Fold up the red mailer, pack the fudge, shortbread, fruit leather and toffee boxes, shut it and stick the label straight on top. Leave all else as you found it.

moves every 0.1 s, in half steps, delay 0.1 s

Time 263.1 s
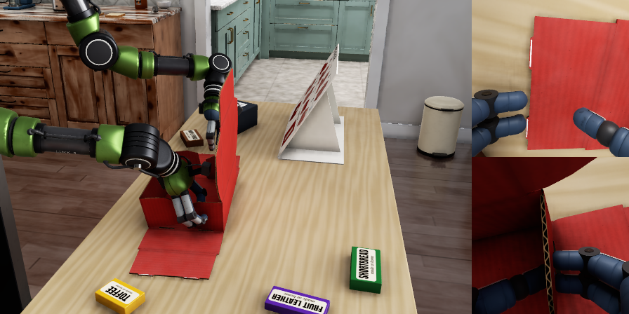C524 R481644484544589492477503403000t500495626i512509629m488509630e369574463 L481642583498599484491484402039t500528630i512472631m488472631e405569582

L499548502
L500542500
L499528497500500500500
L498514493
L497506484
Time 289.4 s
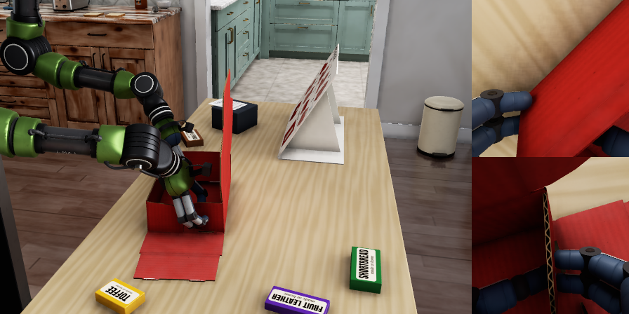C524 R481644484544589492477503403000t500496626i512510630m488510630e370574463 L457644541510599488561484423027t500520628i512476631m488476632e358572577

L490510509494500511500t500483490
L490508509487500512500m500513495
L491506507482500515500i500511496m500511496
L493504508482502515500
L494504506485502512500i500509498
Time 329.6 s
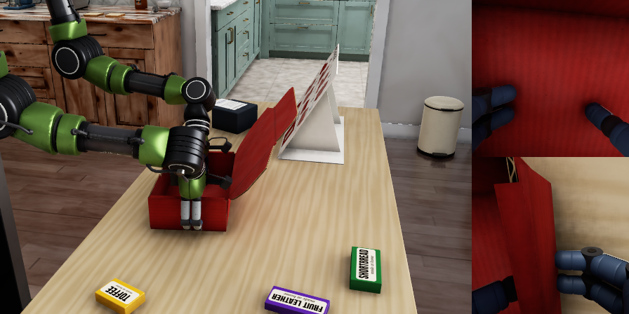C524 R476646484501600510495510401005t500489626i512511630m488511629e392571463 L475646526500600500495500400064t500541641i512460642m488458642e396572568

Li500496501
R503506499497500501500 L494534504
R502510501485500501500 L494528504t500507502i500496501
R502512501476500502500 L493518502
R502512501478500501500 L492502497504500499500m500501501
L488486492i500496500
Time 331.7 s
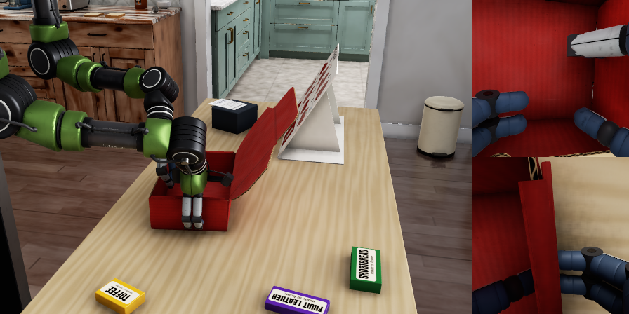C524 R477646484500600498495498400004t500490626i512511629m488511629e392571464 L462632505523595481488483402037t500528630i512474631m488473631e376574574

L485472454486502486500t500495500i500505500m500505500
L489470454487502489500t500495500i500505500m500505500
L492470452491502490500t500495500i500505500m500505500
L494472451490502492500t500495500i500505500m500505500
Rt500507499i500487491 L497472450492502493500t500495500i500505500m500505500
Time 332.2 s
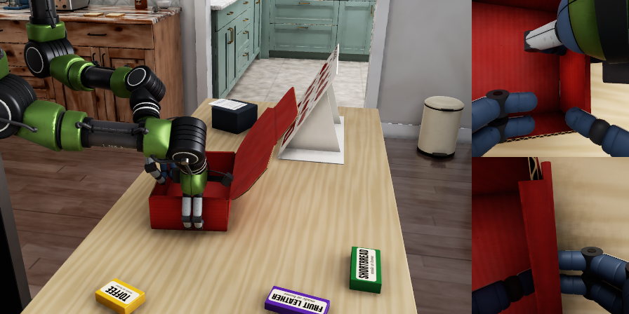C524 R477646484500600498495498400004t500490626i512511629m488511629e392571464 L459626495531591471485475404021t500520630i512482631m488481631e374574576

L499472451492502493500t500495500i500505500m500505500
L499476451492502493500t500495500i500505500m500505500
L499484451492502493500t500495500i500505500m500505500
L499494455494502494500t500495500i500505500m500505500
L498500470t500495500i500505500m500505500
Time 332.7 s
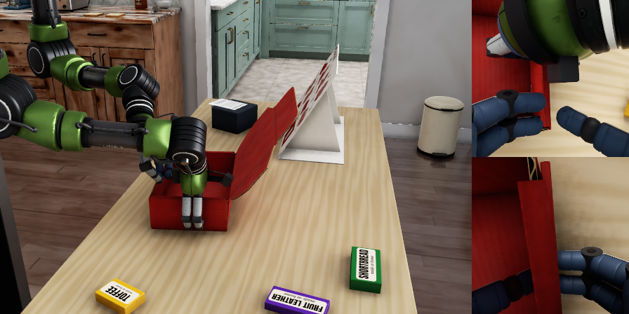C524 R477646484500600498495498400004t500490627i512511629m488511629e392571464 L459621485535587466482471406007t500512630i512489631m488488631e376574574

Lt500495500i500505500m500505500
L499502496498500499500t500495500i500505500m500505500
Lt500498499i500502499m500502499
L500500500t500492495i500506497m500506497
Lt500487490i500510493m500510493
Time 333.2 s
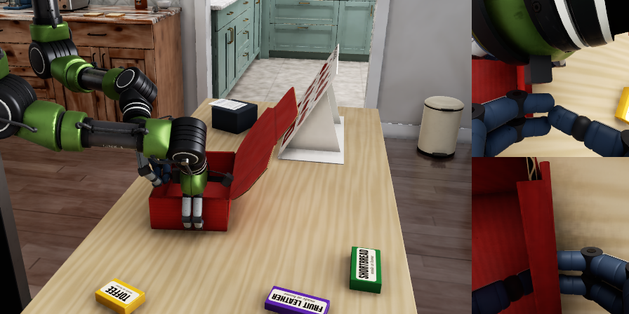C524 R477646484500600498495498400004t500490627i512511629m488511629e392571464 L459621482536586465481470407000t500506629i512495631m488494631e377574574

L500504500t500485489i500512493m500512493
L504520501498500499500t500491494i500508496m500508496
L508536501t500497499i500504499m500504499
L508540503t500501501i500500501m500500501
L503536503t500503502i500498501m500498501
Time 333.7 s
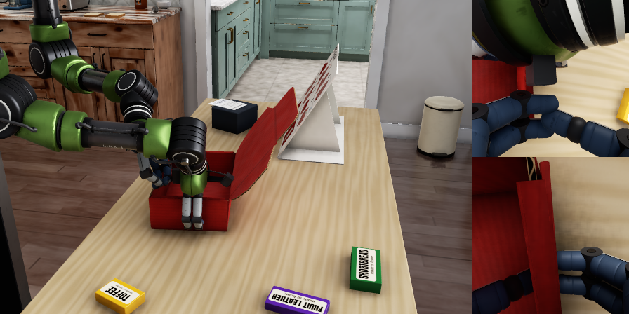C524 R477646484500600498495498400004t500490627i512511629m488511629e392571464 L460624482536586464481469407000t500502627i512497629m488497629e378574573

L501530504m500498501
L499528504
L499528504
L499534504i500501500m500499502
L497540503m500498503
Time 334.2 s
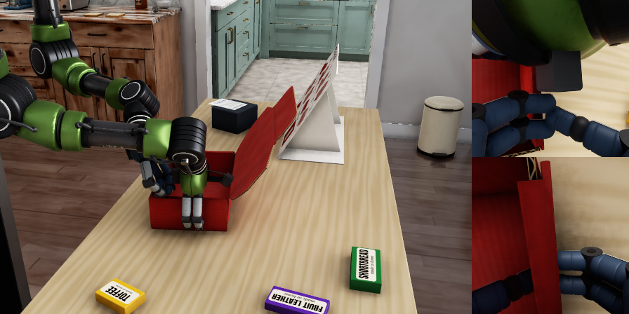C524 R477646484500600498495498400004t500490627i512511629m488511629e392571464 L461628482537586464481469407000t500505628i512496630m488498627e378574573

L497544503
Lm500496504
Rt500505499i500491495m500491495 Lt500500501m500495505
Rt500501500i500498499m500498499 L495540502t500500501m500494505
Rt500499500i500501500m500501500
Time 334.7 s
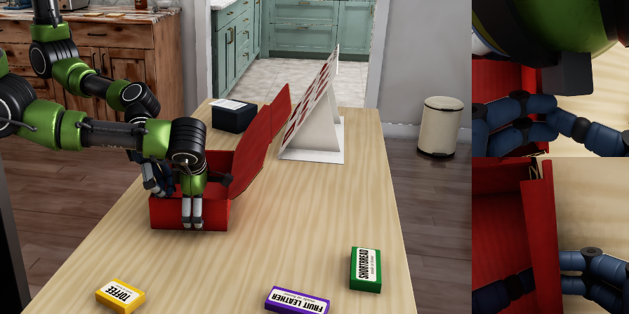C524 R477646484501600498495498400004t500490628i512511629m488511628e392571464 L461630483537586464481469407000t500505627i512497630m488501625e378574573

Rt500497500i500502500m500502500 Lt500501501
Rt500496500i500503500m500503500 Li500501500m500493506
R500504500t500494500i500505500m500505500
Rt500491501i500510501m500510501 Lt500501502m500492507
Rt500492501i500508501m500508501
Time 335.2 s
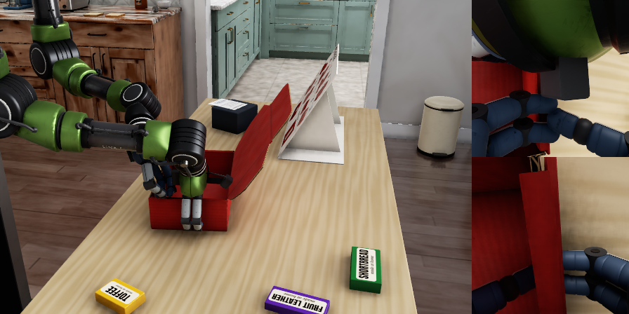C524 R476647484500600498495498400012t500485628i512514629m488514629e392571464 L461630483536586464482469407000t500506625i512497630m488501623e378574573

Rm500505502
Ri500502501 Lt500502503
Lm500491508
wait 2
Lm500490508
Rt500499500 Lt500503503
Lm500489508
hold
Lt500503503
hold
Lm500488508
Lt500504503
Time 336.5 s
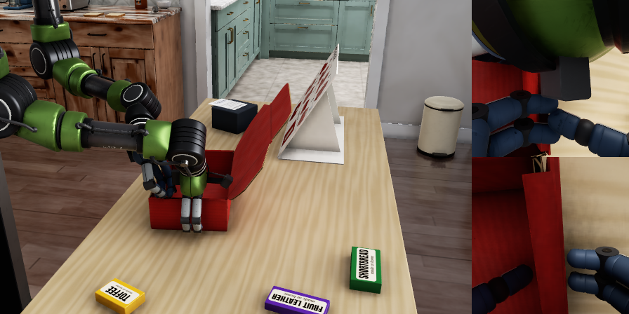C524 R476647484500600498495498400029t500477629i512522630m488522631e392571464 L461630483536586464482469407000t500507624i512498630m488502622e378574573

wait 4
R499500497
R497500497
hold
hold
hold
L493510502
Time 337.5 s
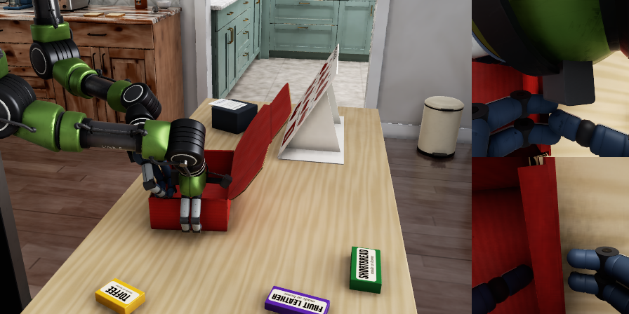C524 R476647484500600498495498400029t500477629i512522630m488522631e392571464 L461630483536586464482469407000t500507623i512498630m488502622e378574573

L492488504
L493468519
R500494500 L496452541
R497468501 L495442575t500497499i500502498m500497503
R497438503 L488440598t500489495i500507496m500507497
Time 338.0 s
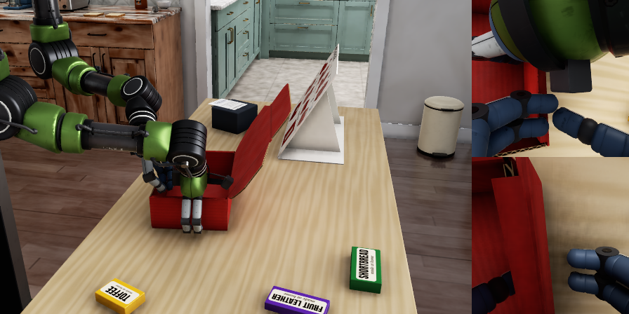C524 R477646484500600498495498400029t500477629i512522630m488522631e391571464 L461624488536586464481469407000t500510627i512498630m488491630e375574576

R497414503 L479440613t500504502i500498501m500499501
R497404501 L471440611t500503504m500500502
R498402499 L475456580t500504503m500499502
R499406497 L484474545
R499432497 Lt500498500m500502500
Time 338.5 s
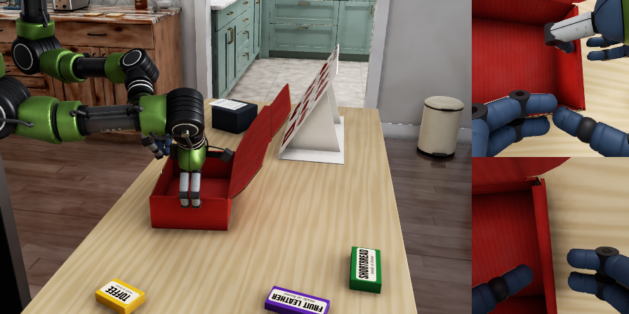C524 R476630484500600498495498400029t500477629i512522630m488522631e389572464 L457615506536586464481468407000t500510629i512496630m488493631e363572581

hold
Lt500498501
Lt500497501m500501500
Lt500496496i500505497m500505497
R497498501 Lt500489491i500509494m500510494
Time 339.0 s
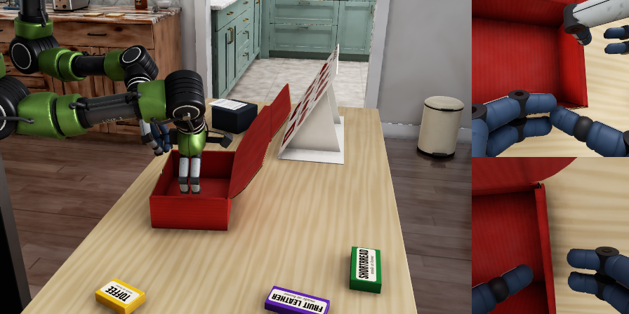C524 R476623484500600498495498400029t500477629i512522630m488522631e389572464 L457614507536586464481469407000t500507629i512496630m488496631e362572581

Lt500486488i500513492m500513492
Lt500491493i500508495m500508495
Lt500496498i500504498m500503498
L494498500t500501501i500500501m500499500
L492496499t500504503i500497502m500497502
hold
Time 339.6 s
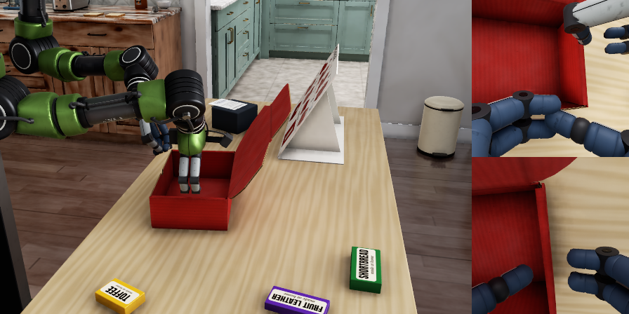C524 R476623484500600498495498400029t500477629i512522630m488522631e389572464 L457614507536586464481469407000t500505626i512499629m488499629e362572581

hold
hold
Lt500501500
Lt500503503i500496503m500497503
Lt500519515i500481514m500481514
Lt500544521i500454520m500454520
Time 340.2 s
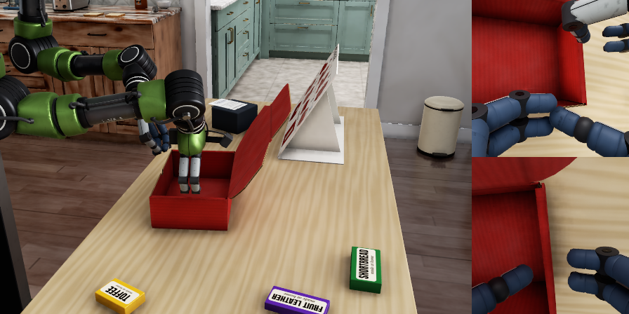C524 R476623484500600498495498400029t500477629i512522630m488522631e389572464 L456614507536586464481469407000t500509630i512495632m488495632e361572581

Lt500556515i500442514m500442514
Lt500548504m500455505
Lt500527497i500472497m500472497
Lt500513497i500484496m500484496
Lt500506498
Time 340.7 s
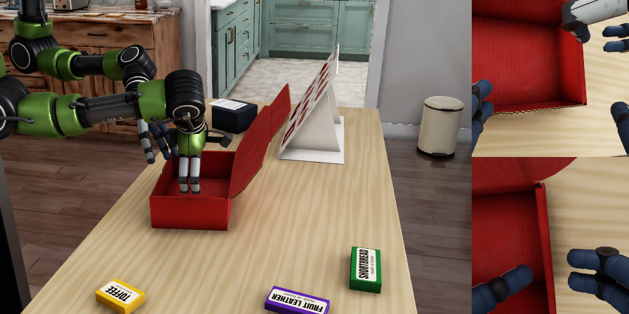C524 R476623484500600498495498400029t500477629i512522630m488522631e389572464 L456614507536586464481469407123t500572646i512432648m488432648e361572581

hold
Rt500497504i500502503m500503503
Rt500485513i500514512m500515512
Rt500466518i500533517m500533517 Li500499500
Rt500456512i500542513m500542513
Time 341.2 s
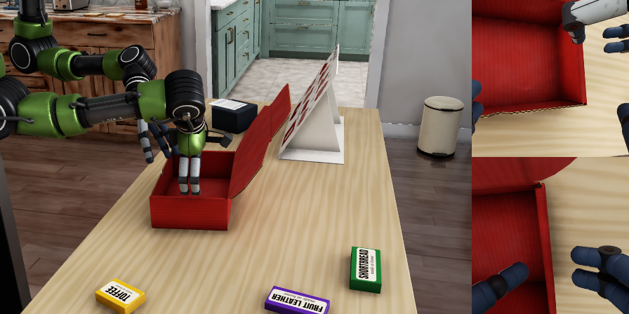C524 R476623484500600498495498400058t500462642i512537642m488537643e389572464 L456614507536586464481469407126t500575645i512427646m488427647e361572581

Rt500467505i500537505m500536505
Ri500521499m500521499
Rt500491498i500509498m500509498
hold
Rt500498499i500500499m500500499 Lt500499500i500501500m500501500
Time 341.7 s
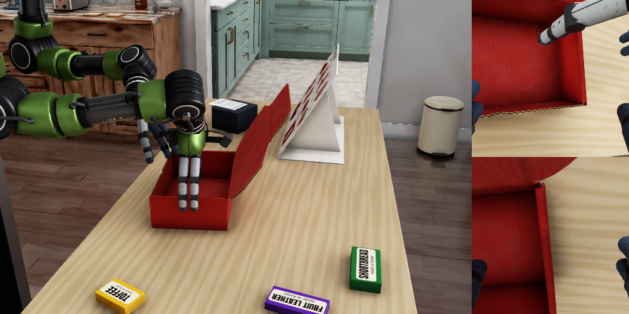C524 R476623484500600498495498400126t500427646i512573647m488573647e389572464 L456614507536586464481469407126t500575645i512426647m488427647e361572581

R507490487498488499500t500509500i500491500m500491500 L510496527503484503500t500491500i500509500m500509500
R515474469494470498500t500512500i500488500m500488500 L527490567506460508500t500488500i500512500m500512500
R525468449493452495500t500511500i500488500m500488500 L544494609510436514500t500489500i500511500m500511500
R530476434492440493500t500511500i500489500m500489500 L553506636511422517500t500489500i500511500m500511500
R535484425492438487500t500511500i500488500m500489500 L555516649510414519500t500489500i500511500m500511500
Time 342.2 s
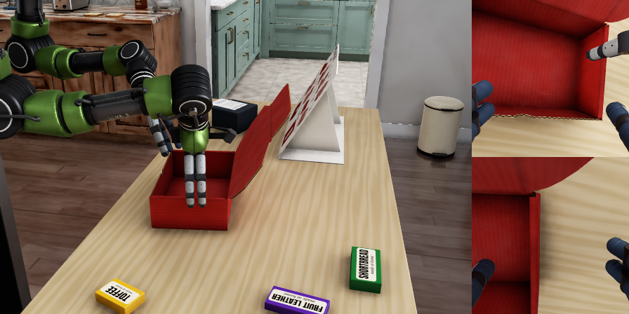C524 R479620479502600496512496401105t500438646i512560647m488560647e393571463 L460613518538589475503471404107t500563646i512439647m488439647e359572581

R539486416490442480500t500511500i500488500m500489500 L554522653508412520500t500489500i500511500m500511500
R539482410488448468500t500511500i500489500m500489500 L550522658505410521500t500489500i500511500m500511500
R541476404486456457500t500504500i500495500m500496500 L543520660505410523500t500500499i500500499m500500499
R541472404483458453500t500504500i500496500m500495500 L535516663502410524500t500492500i500506500m500506500
R540472406478456454500t500501500i500499500m500499500 L528514665498410523500t500497500i500504500m500504500
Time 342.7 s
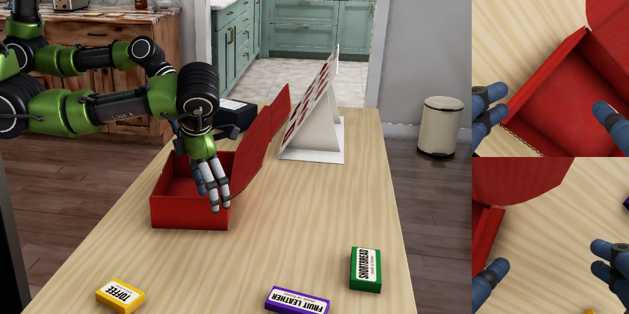C524 R488617462523597493545483412078t500451646i512546647m488547647e398569460 L471617549531595500560480423082t500551645i512451647m488451647e357571577

R538476412474452459500t500508500i500494500m500494500 L518514668494410521500t500495500
R538480418472448465500t500503500i500499500m500498500 L506514672492410523500t500494500i500505500m500505500
R529486436475458474500t500507500i500494500m500494500 L491514673491412520500t500483498i500512499m500512499
R519490460482472485500t500499500i500501500m500501500 L477514672489414519500t500495500i500504500m500504500
L463516669488416517500t500504500i500498500m500497500
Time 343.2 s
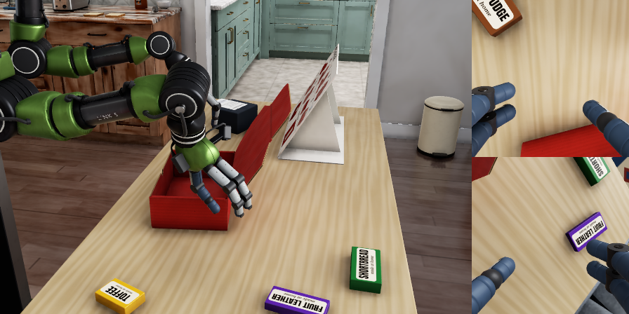C524 R496612445550586490562456435067t500458646i512541647m488542647e396570457 L472621585512599508597490477056t500535645i512462646m488463646e363573571

L453522666486418514500
L445540654487426512500
L443562641488434510500
L453564607491450507500
L469546563494470504500
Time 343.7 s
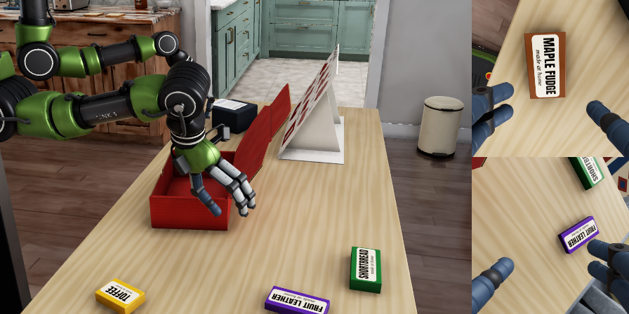C524 R497612444551585489563454437071t500456646i512543647m488544647e396570457 L463629614501600501597499526070t500544645i512457647m488457647e369573568

L484524528
hold
hold
hold
hold
hold
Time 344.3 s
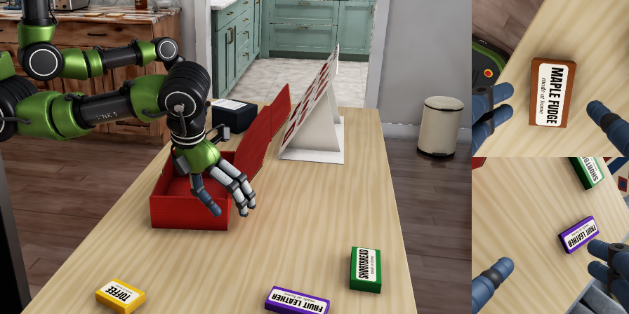C524 R497612444551585489563454437071t500456646i512543647m488544647e396570457 L461632618500600500595500532070t500544645i512457647m488456647e370573568

hold
R496498501
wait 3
L498502499
L503520491
L508540484502500501500
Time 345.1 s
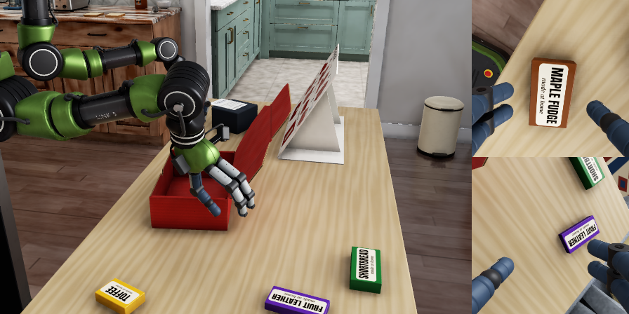C524 R496612444551585489563454437071t500456646i512543647m488544647e396570457 L461632618500600500595500532070t500544645i512457647m488456647e369573568

L509552482
L505554487
L502552494
L499548497
L498534499
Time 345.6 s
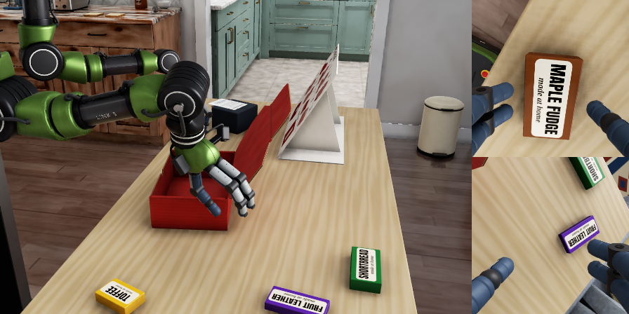C524 R496612444551585489563454437071t500456646i512543647m488544647e396570457 L462641615500600501595500532070t500544645i512457647m488456647e370573569

hold
hold
R498498499
hold
Lt500495500i500505500m500505500
hold
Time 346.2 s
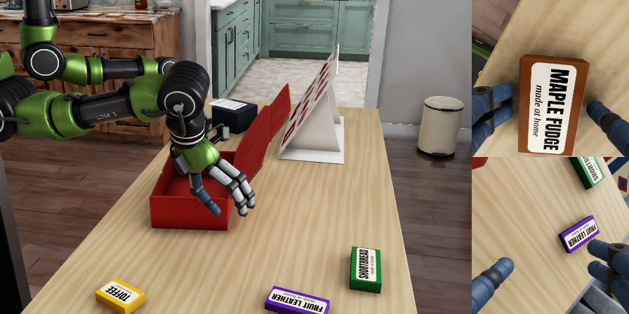C524 R496612444551585489563454437071t500456646i512543647m488544647e396570457 L462646615500600501595500532069t500544645i512457647m488457647e371573569

Lt500495500i500505500m500505500
Lt500495500i500505500m500505500
Lt500495500i500505500m500505500
Lt500495500i500505500m500505500
Lt500495500i500505500m500505500
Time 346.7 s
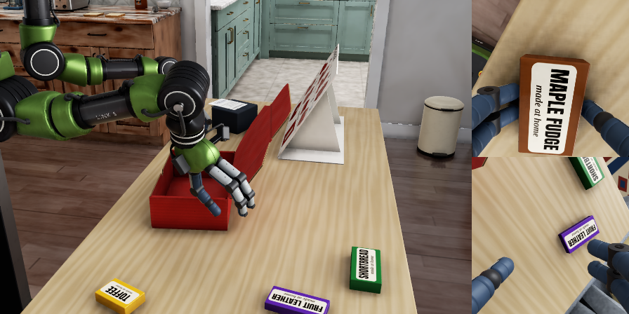C524 R496612444551585489563454437071t500456646i512543647m488544647e396570457 L462646615500600501595500532053t500535646i512465647m488465647e370573569

Lt500499500i500505500m500505500
Lt500498500i500501500m500501500
Lt500495499i500503499m500503499
Lt500491498i500505499m500505499
Lt500490498i500506499m500506499
Li500507499m500507499
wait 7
L498482499
L498468499
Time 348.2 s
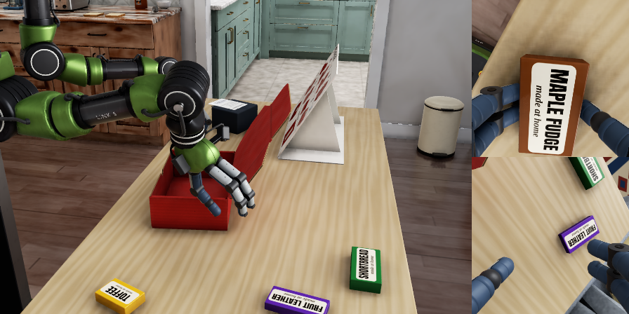C524 R496612444551585489563454437071t500456646i512543647m488544647e396570457 L462646615500600501595500532050t500533645i512466646m488466646e370573569

L500452500
L500440500
L500426500
L498420499
L498438499
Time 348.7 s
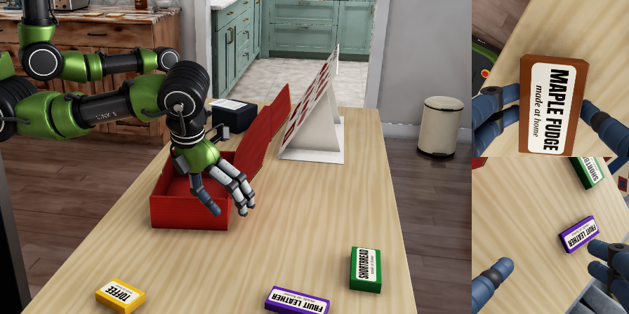C524 R496612444551585489563454437071t500456646i512543647m488544647e396570457 L462637615500600501595500532050t500533645i512466646m488466646e369573569

L498462499
L498484499
hold
hold
hold
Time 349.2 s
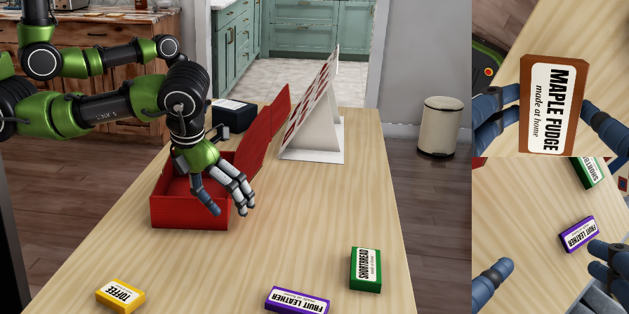C524 R496612444551585489563454437071t500456646i512543647m488544647e396570457 L462629615500600501595500532050t500533645i512466646m488466646e369573569

L503490463500524500500
L505484425500548500500
L509478393498568499500
L510478378498576499500
L512476371498578499500
L517478364498580499500
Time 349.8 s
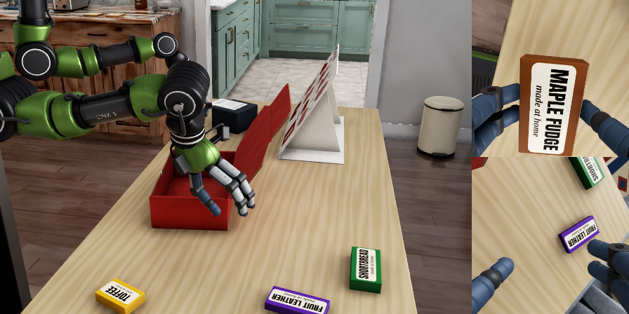C524 R496612444551585489563454437071t500456646i512543647m488544647e396570457 L464627602500600501600500503050t500533645i512466646m488466646e366573568

L521478357498580499500
L525480352498580499500
L528480351498580499500
L529480353498580499500
L528480361498580499500
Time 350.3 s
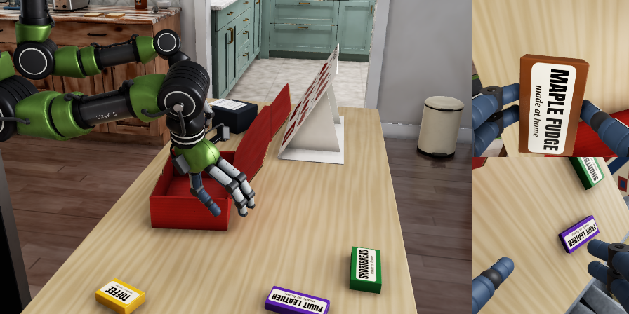C524 R496612444551585489563454437071t500456646i512543647m488544647e396570457 L469622571500600501584500446050t500533645i512466646m488466646e369573573

L525478371498580499500
L522478380497580501500
L519478388497580501500
L519480392497580501500
L518486396498580499500
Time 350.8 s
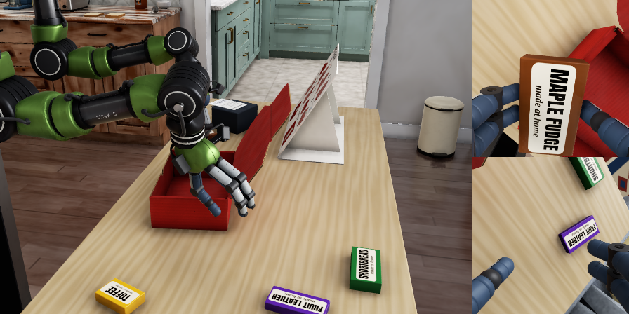C524 R496612444551585489563454437071t500456646i512543647m488544647e396570457 L474619546500600501544501410050t500533645i512466646m488466646e382574573

L516506402498578499500
L513524411497572501500
L508526437497552501500
hold
hold
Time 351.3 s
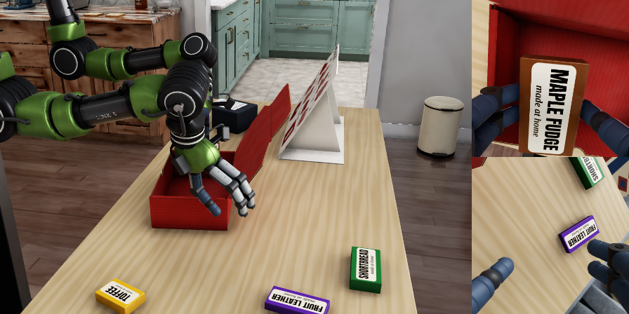C524 R496612444551585489563454437071t500456646i512543647m488544647e395570457 L477621529500600500498500400050t500533645i512466646m488466646e394572569

hold
hold
hold
hold
hold
L500526500
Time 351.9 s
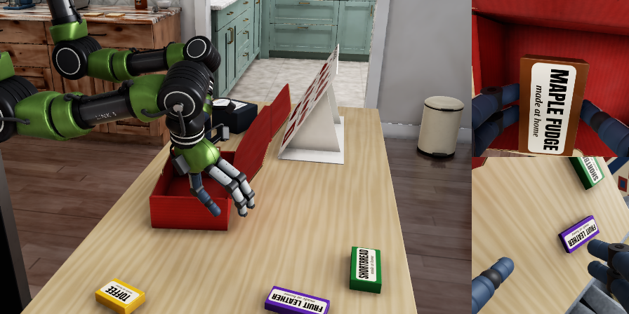C524 R496612444551585489563454437071t500456646i512543647m488544647e395570457 L477622528500600500495500400050t500533645i512466646m488466646e395572569

L499554502
L499578502
L499586502503502499500
L497586501
L497582501
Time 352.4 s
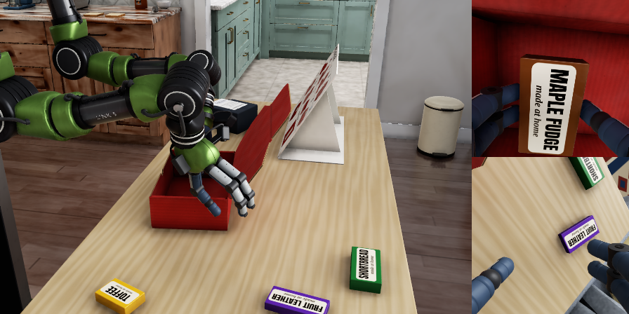C524 R496612444551585489563454437071t500456646i512543647m488544647e395570457 L478634528500600500495500400050t500533645i512466646m488466646e395572568

L497566501500500500500
L497546501
L497524501
hold
L498502499
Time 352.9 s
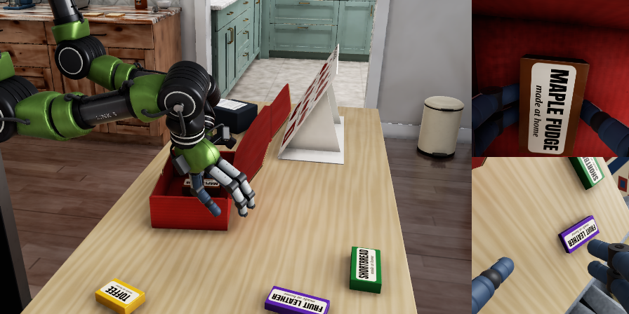C524 R496612444551585489563454437071t500456646i512543647m488544647e395570457 L477644528500600501495500400050t500533645i512466646m488466646e396572568

hold
hold
hold
R512520496499468496500 Lt500494499i500506499m500505499
R526542492498436495500 Lt500498500i500502500m500502500
R531550490493408495500 Lt500501500i500499500m500499500
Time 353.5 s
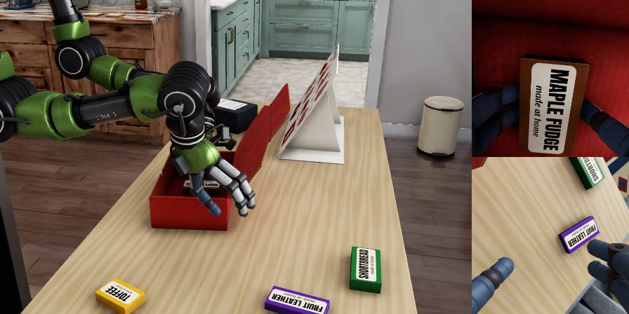C524 R497612444552585491565454439071t500456646i512543647m488544647e396570457 L477645528500600500495500400050t500533645i512466646m488466646e397572568

R527540490486396497500 Lt500502500i500498500m500498500
R520526492479392499500 Lt500503500i500496500m500496500
R513516494475390499500 L497496501t500504500i500495500m500496500
R510508495470390502500 L497480501t500509500i500492500m500492500
R510504497466390505500 L497458501
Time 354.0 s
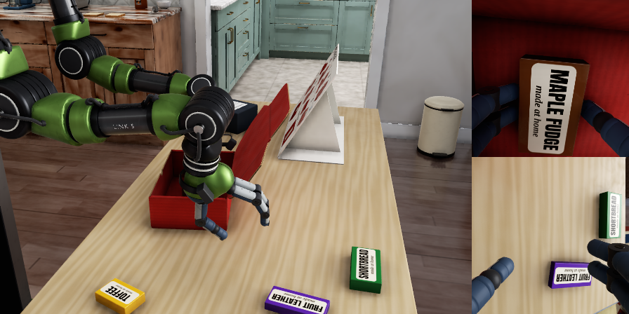C524 R503621442549585520586449504071t500456646i512543647m488544647e407565454 L478645528500600500495500400059t500538645i512462647m488462647e396572568

R507502498461392507500 L497428501t500505500
R507498498459394507500 L497402501
R504496499457394508500 L497382501
R504494501455394507500 L495374507500498500500
R504490501456394505500 L482376532500488500500
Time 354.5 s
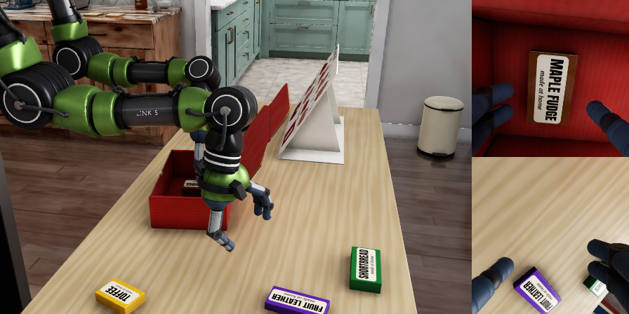C524 R504621442529592526563461567071t500455646i512543647m488544647e413563455 L477631528500600500495500400070t500544645i512457647m488457647e395572569

R501488503457394506500 L466384560500478500500
R499486504460394505500 L451400591500468500500
R496484505462392505500 L440412608500460500500
R493482508466392507500 L435418617500454500500
R491478507470390506500 L435418617502450501500
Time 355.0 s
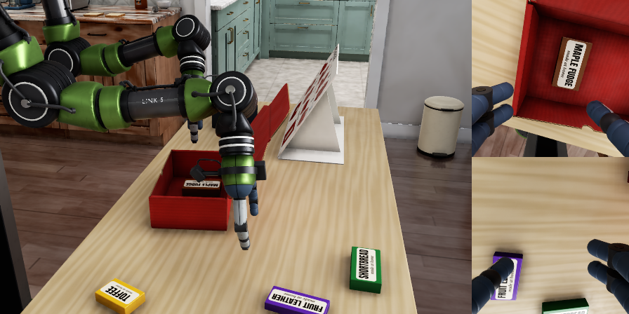C524 R504619442509599512492489599071t500455646i512543647m488544647e410565460 L470607542501600500513500401070t500544645i512457647m488457647e383574573

R488472509476390506500 L436414613501446503500
R487470506483394507500 L439410612501446503500
R490476505490422505500 L439410612501444503500
L441416606502448501500
R496494501497482501500 L455440577502462501500
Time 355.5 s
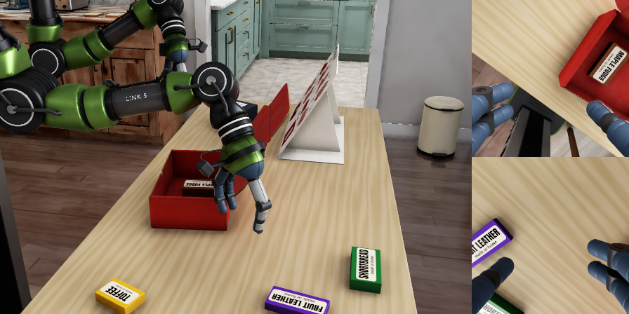C524 R502615443501600502434499575071t500455646i512543647m488544647e404567461 L459592562500600500544500410070t500544645i512457647m488457647e374574573

L473466546502478501500
hold
hold
hold
hold
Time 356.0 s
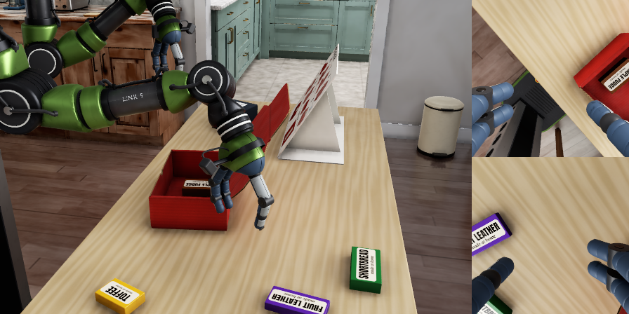C524 R502614443500600500429500570071t500455646i512543647m488544647e403568461 L454584572500600500558500419070t500544645i512457647m488457647e371574572

B501500499
B506499497
B515497494
B527495491
B538493487
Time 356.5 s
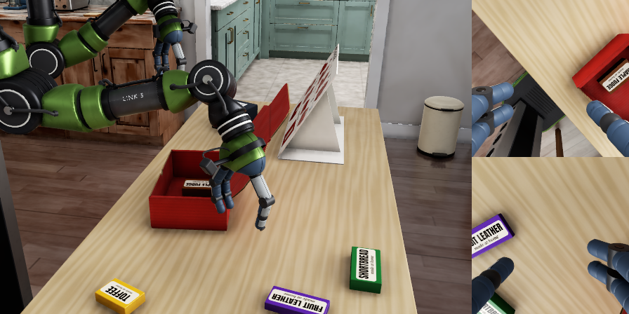C524 R503614442501600500429500571071t500455646i512543647m488544647e405568460 L456584571500600500558500418070t500544645i512457647m488457647e375574571

B546492484
B552490482
B555490481
B555490481
B551491482
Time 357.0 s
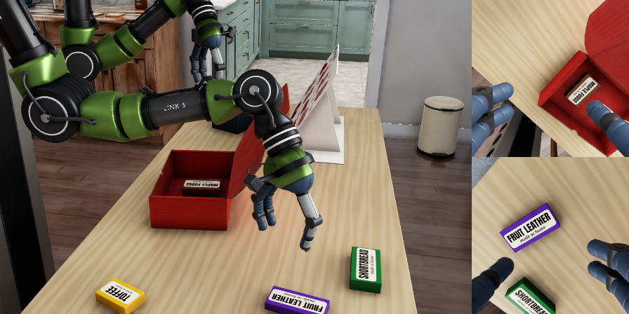C524 R523614426500600500433500575071t500455646i512543647m488544647e426567450 L484584558500600501553501415070t500544645i512457647m488457647e401574563

B547491484
B540492486
B531494489
B520496492
B509499496
